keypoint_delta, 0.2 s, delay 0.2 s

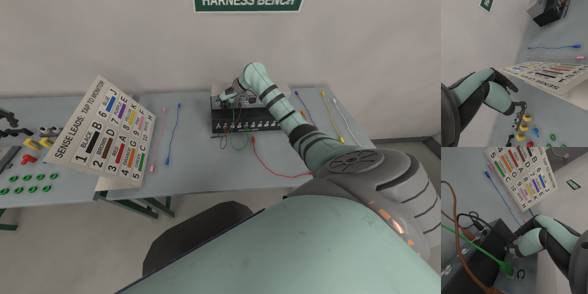R 29 474 538, 0 98 20, -100 0 -1, 1, tips 13 29 104, 15 48 106, 5 38 53. L -509 275 225, -24 97 8, -31 0 -95, 15, tips 13 -20 104, 13 -59 105, 5 -36 62. Base. Head -26 55. Camera 627, 1 83 55, 100 -1 0

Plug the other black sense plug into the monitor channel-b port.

R500501509497500499506500500t502514495i502485494m500500500 L500500500499500495501500504t500501501i500500500m500499500 B500500500
